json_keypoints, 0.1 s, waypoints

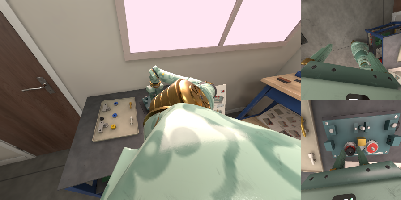R 185 -626 101, 0 -1 -100, -70 -72 1, 35. L 466 334 424, 1 0 -100, 0 -100 0, 110. Base. Head -74 42. Camera 66 -81 598, 20 -71 -67, -96 -27 0
{"right": {"points": [185.0, -624.7, 221.0, 204.7, -606.7, 100.8, 166.2, -646.2, 101.2]}, "left": {"points": [465.6, 333.8, 544.4, 466.3, 269.0, 424.3, 466.2, 399.0, 424.4]}, "base": [0.0, 0.0, 0.000], "head": [-1.300, 0.739]}

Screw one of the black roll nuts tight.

{"right": {"points": [185.8, -623.0, 221.1, 192.0, -597.1, 100.9, 182.3, -651.4, 101.3]}, "left": {"points": [466.6, 335.0, 544.2, 466.7, 270.0, 424.2, 466.6, 400.0, 424.2]}, "base": [0.1, 0.1, 0.001], "head": [-1.292, 0.738]}
